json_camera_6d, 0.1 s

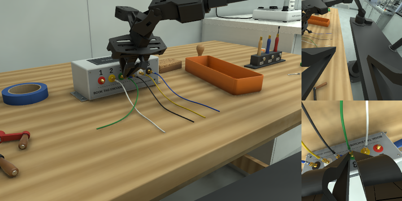R -66 -73 716, -40 59 70, -78 17 -60, 7. L -151 -113 252, 83 36 42, 28 39 -88, 66. Camera 264, -1 -93 -37
{"right": {"position": [-0.066, -0.073, 0.716], "rotation": [0.471, 0.789, -0.394, -0.785, 0.170, -0.596], "gripper": 0.007}, "left": {"position": [-0.151, -0.113, 0.252], "rotation": [0.484, -0.848, -0.218, 0.279, 0.386, -0.879], "gripper": 0.066}}

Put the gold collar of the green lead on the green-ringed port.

{"right": {"position": [-0.066, -0.073, 0.716], "rotation": [0.471, 0.789, -0.394, -0.785, 0.170, -0.596], "gripper": 0.000}, "left": {"position": [-0.151, -0.113, 0.252], "rotation": [0.483, -0.848, -0.216, 0.279, 0.384, -0.880], "gripper": 0.066}}
